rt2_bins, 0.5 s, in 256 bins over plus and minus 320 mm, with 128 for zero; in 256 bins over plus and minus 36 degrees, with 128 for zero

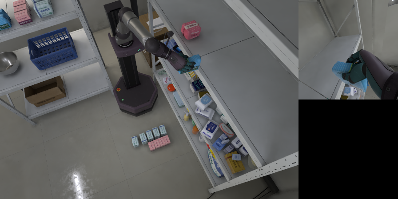R 704 223 1463, -3 81 -59, 100 5 2, 28, tips 16 23 125, 21 65 126, 4 66 126, -13 62 123, -28 62 110. Camera 1296 -212 2365, -46 13 -88, 38 92 -6

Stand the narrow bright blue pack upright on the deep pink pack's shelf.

0 128 174 126 130 119 131 221 128 128 128 128 128 128 128 128 128 128 128 128 128 128 128
